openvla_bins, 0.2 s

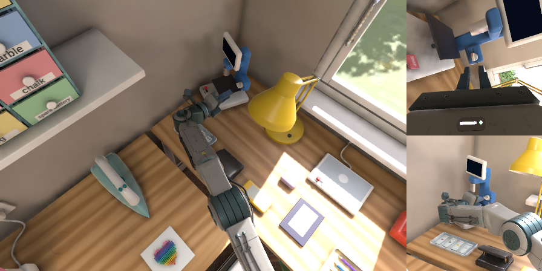R 97 -162 925, 75 -51 43, 26 -37 -89, 18. Camera 869, 0 -49 -87

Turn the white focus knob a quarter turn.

131 123 133 129 132 119 43
